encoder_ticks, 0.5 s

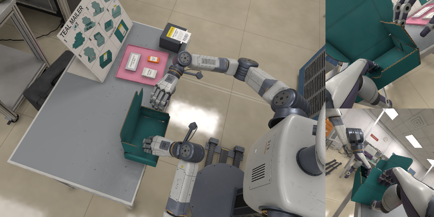R joints 31 51 -27 96 126 -62 -65, 514 -174 84, 9 64 -76, 18 74 65, 52, tips 15 13 124, 22 80 125, 4 80 125, -13 81 122, -28 83 109. L joints 50 19 -69 120 14 -97 78, 477 -23 12, 12 -14 -98, -99 0 -13, 92, tips 15 6 124, 21 -100 126, 4 -101 125, -12 -101 122, -28 -99 105. Torso joints 586. Base. Camera 435 289 994, 7 -44 -89, -95 -30 7
2396,2625,1745,3146,3479,1339,1308,52,15,13,124,22,80,125,4,80,125,-13,81,122,-28,83,109,2612,2269,1259,3418,2208,941,2936,92,15,6,124,21,-100,126,4,-101,125,-12,-101,122,-28,-99,105,586,0,0,2048

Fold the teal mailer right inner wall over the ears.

2435,2534,1712,3068,3468,1283,1164,53,15,13,124,21,81,125,4,80,125,-13,81,122,-28,83,109,2604,2272,1268,3396,2238,956,2928,92,15,7,124,21,-100,126,3,-100,127,-12,-101,122,-28,-100,105,586,0,0,2048
